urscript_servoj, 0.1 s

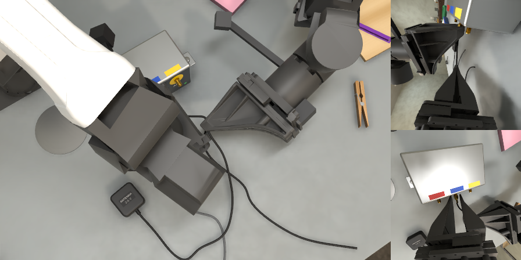R joints 21 6 123 56 65 18, 232 -143 45, -22 37 -90, 1 93 38, 17. L joints 43 29 135 -54 54 75, 297 -103 46, 16 -95 -27, 2 27 -96, 0. Camera 459 -214 647, -26 14 -96, 54 84 -2
servoj([0.3685, 0.1000, 2.1382, 0.9791, 1.1329, 0.3204]) # right
rq_move(197) # right
servoj([0.7499, 0.5052, 2.3490, -0.9488, 0.9490, 1.3089]) # left
rq_move(255) # left

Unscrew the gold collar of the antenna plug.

servoj([0.4786, 0.1464, 2.0395, 1.0738, 1.3174, 0.4556]) # right
